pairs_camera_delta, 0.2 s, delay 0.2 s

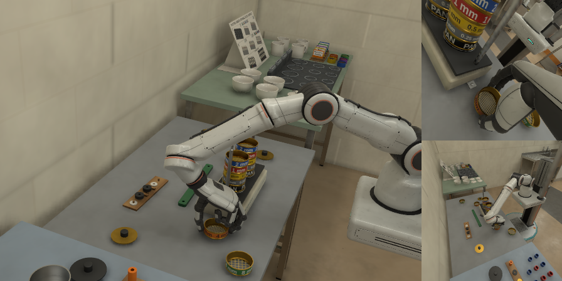R 19 272 1506, -9 89 45, 99 1 17, 73, tips 22 18 176, 33 112 178, 9 113 178, -14 57 89, -30 57 80. Base. Camera 1688, 9 -89 -45

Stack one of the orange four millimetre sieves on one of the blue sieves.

position x=+4 y=-20 z=-9 rotation rx=+0.0 ry=-0.2 rz=-0.1 grip=-15 thumb thumb_x=+1 thumb_y=+19 thumb_z=-2 index index_x=-1 index_y=-9 index_z=-1 middle middle_x=+0 middle_y=-10 middle_z=-2 ring ring_x=+0 ring_y=+1 ring_z=-5 little little_x=+0 little_y=+1 little_z=-4
